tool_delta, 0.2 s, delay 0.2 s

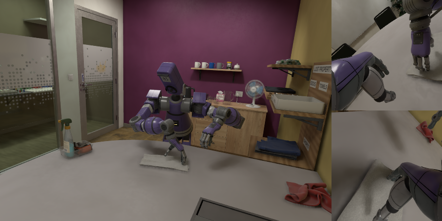R 79 580 1179, -24 97 2, 95 24 -21, 96, tips 15 -13 123, 21 101 126, 3 107 125, -13 107 122. L 259 453 1110, -7 100 -6, 75 9 66, 47, tips 15 -16 124, 21 -78 125, 4 -78 125, -12 -78 121. Base. Camera 617, 1 22 97, 100 -4 0

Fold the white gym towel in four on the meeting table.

R510500500500500500500t500500500i500504498m500500499r500500500 Lt500500500i500500500m500500500r500499500 B500500500
